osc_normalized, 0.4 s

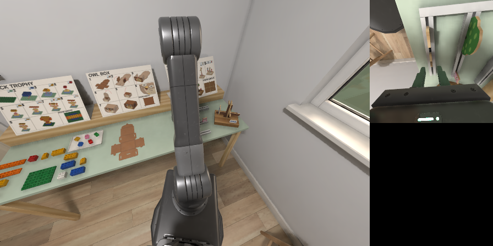R 451 -19 80, 16 -34 -93, 90 43 0, 30. Base. Camera -90 8 711, 68 7 -73, 10 -100 0

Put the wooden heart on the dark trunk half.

[0.001, -0.002, -0.062, 0.000, 0.000, 0.000, 0.46, 0.000, 0.000, 0.000]
